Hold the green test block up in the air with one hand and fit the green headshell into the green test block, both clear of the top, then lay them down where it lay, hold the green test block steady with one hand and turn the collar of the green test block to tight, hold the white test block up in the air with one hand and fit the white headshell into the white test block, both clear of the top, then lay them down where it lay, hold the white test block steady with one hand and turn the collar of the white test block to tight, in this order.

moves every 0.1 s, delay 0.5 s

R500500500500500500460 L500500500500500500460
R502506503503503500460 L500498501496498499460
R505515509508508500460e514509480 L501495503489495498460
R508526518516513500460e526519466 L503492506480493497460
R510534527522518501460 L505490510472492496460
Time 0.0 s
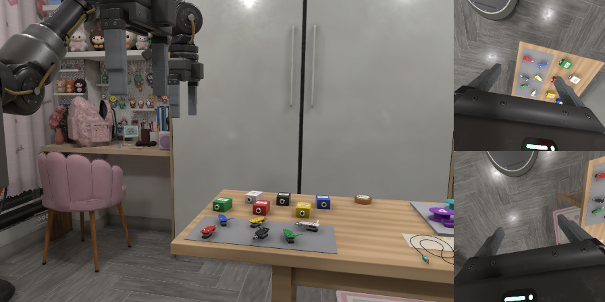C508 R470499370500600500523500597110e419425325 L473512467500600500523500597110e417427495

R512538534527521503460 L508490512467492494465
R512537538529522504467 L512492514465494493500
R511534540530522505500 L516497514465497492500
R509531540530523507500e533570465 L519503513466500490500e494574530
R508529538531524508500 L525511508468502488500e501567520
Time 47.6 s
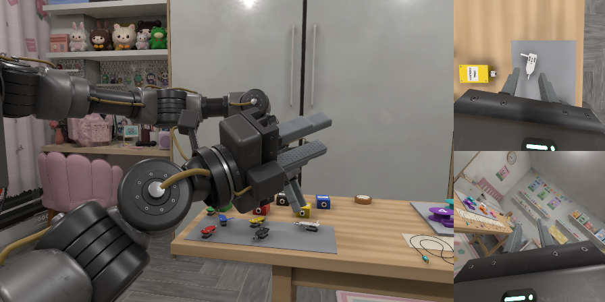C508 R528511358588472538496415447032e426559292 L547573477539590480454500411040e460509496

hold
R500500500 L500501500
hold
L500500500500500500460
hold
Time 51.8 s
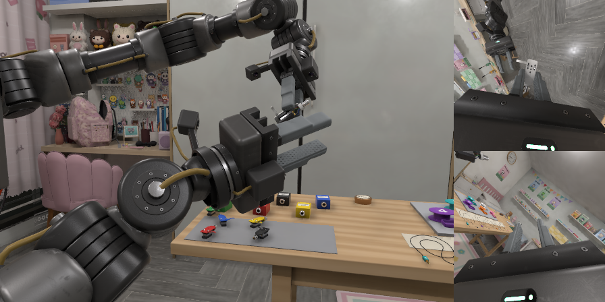C508 R528511358588472538496415447032e427559292 L527507399486564424548571551019e472468470

L512496473493490504500
L507497486496494502500
hold
hold
hold
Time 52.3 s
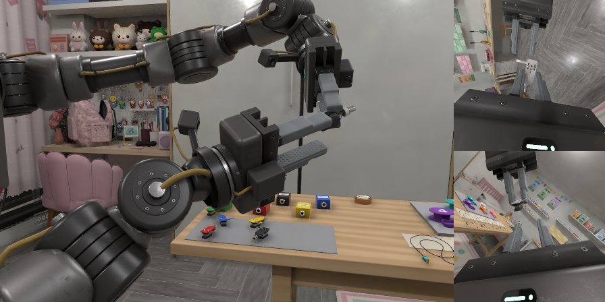C508 R529511358588472538496415447032e427559292 L536507369499556417510582556019e480478455

hold
hold
hold
hold
hold
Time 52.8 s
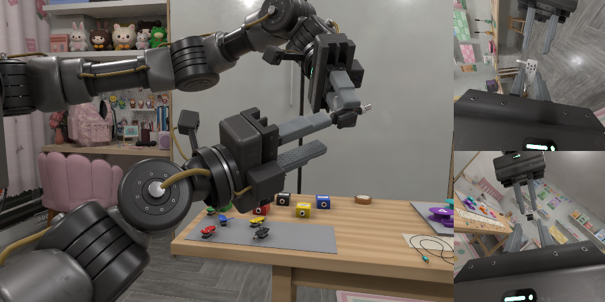C508 R528511358588472538496415447032e427559292 L538506364503552415504585552019e481483452

L500500500
R501500500
R507497503
R514494506500500501500
R516493507
R514494506
R510496504
R507497503
hold
R501500501
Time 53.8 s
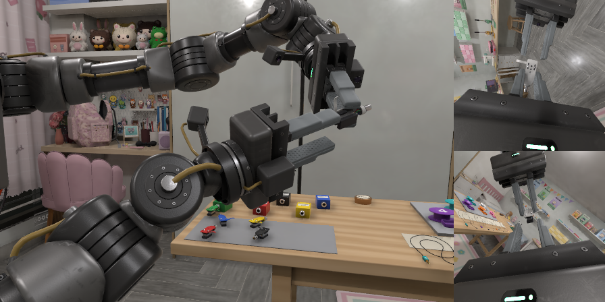C508 R532509359588472538496415447032e428558293 L538506364503552415504585553019e481483452

hold
R500500500500499500468
hold
hold
hold
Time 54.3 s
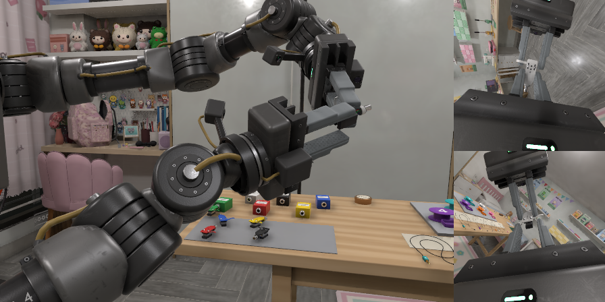C508 R536508361588473538496415447032e432554297 L538506364503552415504585553019e481483452

hold
hold
hold
hold
L500500500500500500520
hold
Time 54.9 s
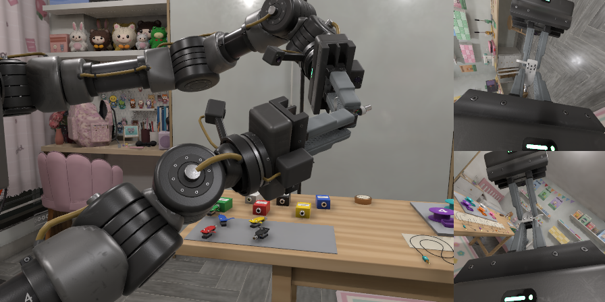C508 R536508361588473539497415447013e432554296 L538506364503552415504585553019e481483452

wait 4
L499498503
L499494510
L499489519
L499485527
L502486538502497499517
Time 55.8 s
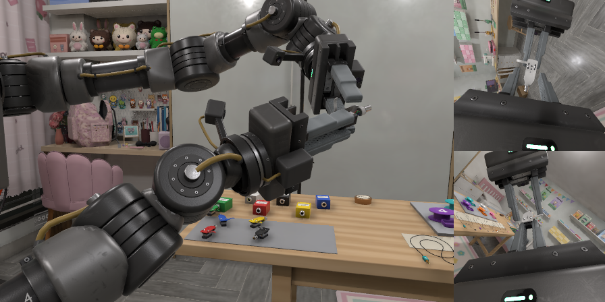C508 R536508361588473539497415447013e432554296 L538506364503552415504585553039e481483452

L506492552504493499500
L510500563506490498500
L512507570508487498500
L511512572510485499500e481498542
L508515572510484500500e479500542
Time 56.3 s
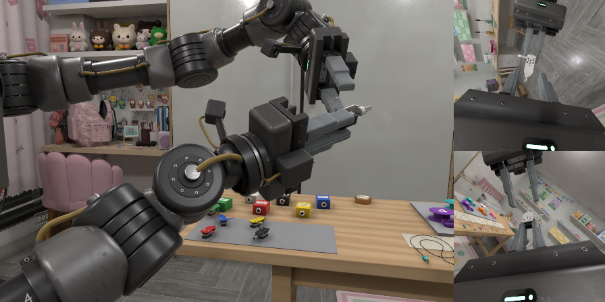C508 R536508361588473539497415447013e432554296 L538501373504553415504585553039e480480456

L505517571509484500500e478502540
L503520572509484500500
L501522572509484501500
L498524571509484501500
L495526571509483502500
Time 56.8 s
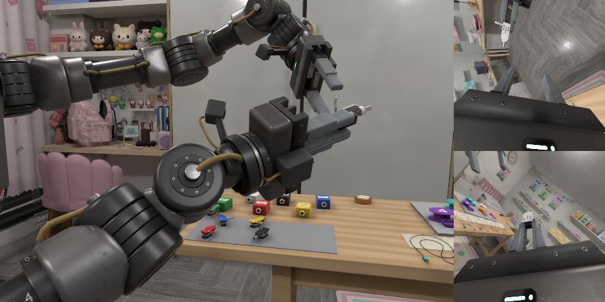C508 R536508361588473539497415447013e432554296 L543503402521561424496578562056e473479475

L492528570509483502500
L490529569509483503500
L488531568510483503500
L486533565510484504500e476508522
L484535564510484505500e476506520
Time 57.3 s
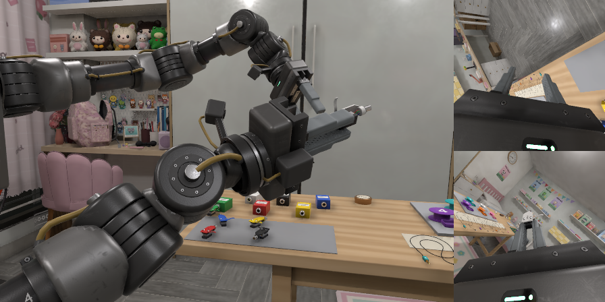C508 R536508361588473539497415447013e432554296 L545515443541573445474567570056e462482494

L482536564510484505500
L480537563511484506500
R500499500 L480538561512484506500
L479540560513484507500
L478541558514484508500
